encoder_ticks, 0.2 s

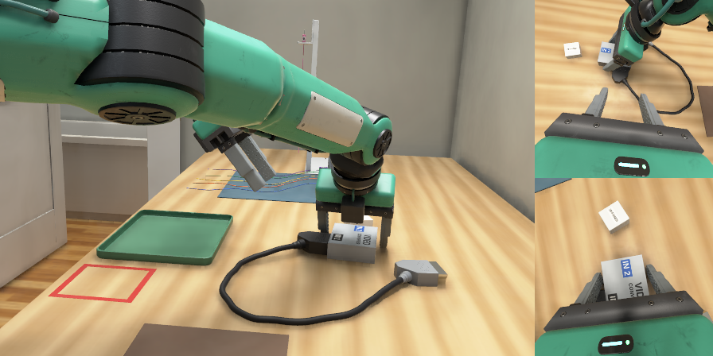R joints 85 13 -110 36 -61 46 -30, 884 -140 19, 37 34 -86, 69 -72 1, 82. L joints 117 -3 -147 77 148 -11 173, 748 -73 114, 44 -45 -78, -73 -69 -1, 58. Torso joints 575. Camera 318 -734 297, 54 81 -23, 84 -55 3
3021,2199,799,2457,1356,2577,1710,82,3382,2017,374,2924,3732,1919,4014,58,575

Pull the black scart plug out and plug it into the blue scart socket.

3021,2199,800,2457,1356,2578,1709,82,3382,2017,374,2924,3732,1919,4014,58,575
